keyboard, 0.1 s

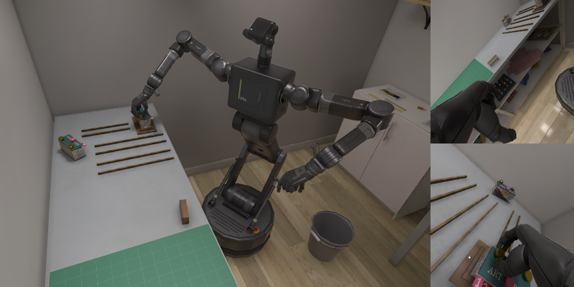R -384 893 1412, 1 100 0, -90 1 -44, 19, tips 15 29 124, 24 63 126, 6 63 125, -10 42 56, -22 42 51. L 365 844 814, 0 100 0, 100 0 5, 52, tips 15 -1 124, 15 -93 125, 6 -44 74, -9 -40 66, -21 -39 60. Base. Camera 1811, 4 61 80, 100 -6 0

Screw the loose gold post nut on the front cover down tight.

R> e4 x15
